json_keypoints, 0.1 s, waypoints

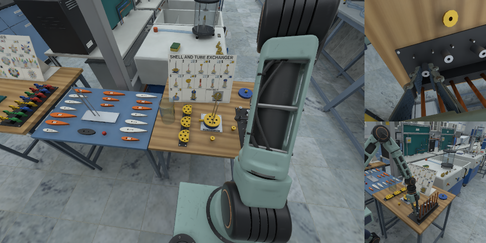R 400 -197 42, 0 -29 -96, 100 0 0, 18. Base. Camera -7 144 705, 58 7 -81, 12 -99 0
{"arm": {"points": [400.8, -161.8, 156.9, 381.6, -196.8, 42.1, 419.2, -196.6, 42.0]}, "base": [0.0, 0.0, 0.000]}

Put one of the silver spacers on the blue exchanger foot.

{"arm": {"points": [405.8, -148.4, 206.6, 390.8, -183.2, 91.8, 420.2, -183.1, 91.7]}, "base": [0.0, 0.3, 0.000]}
